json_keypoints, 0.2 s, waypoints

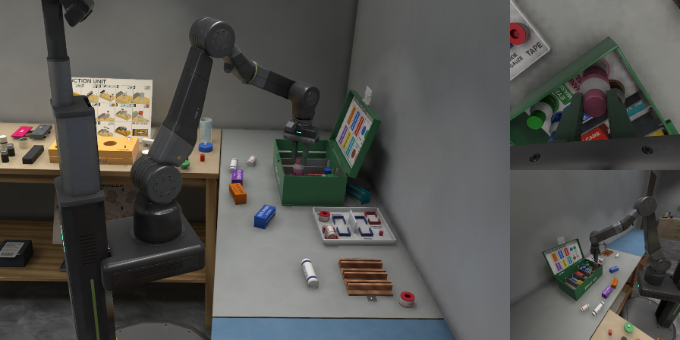R 560 26 962, 0 0 -100, -62 79 0, 24. Base. Camera -279 -1318 1642, 41 81 -42, 90 -43 4
{"arm": {"points": [559.5, 25.7, 1082.4, 573.2, 8.5, 962.4, 546.2, 43.0, 962.3]}, "base": [0.0, 0.0, 0.000]}

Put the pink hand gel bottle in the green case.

{"arm": {"points": [559.4, 25.5, 1073.8, 571.4, 10.6, 953.9, 548.0, 40.4, 953.8]}}
